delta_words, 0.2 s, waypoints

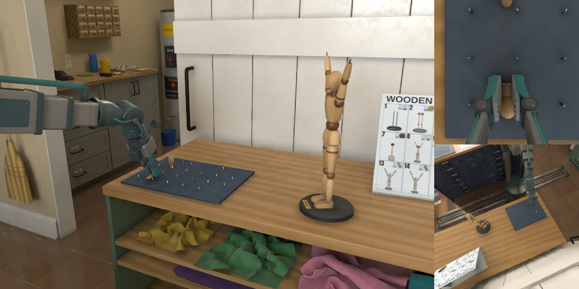R -211 441 1134, 19 90 40, 91 0 -42, 12. Base. Camera 474, 0 30 95, 100 2 0

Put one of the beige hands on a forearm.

R right 11 up 19 near 2 tipnear 2 ccw 2 tipright 3 close 12 B500500500
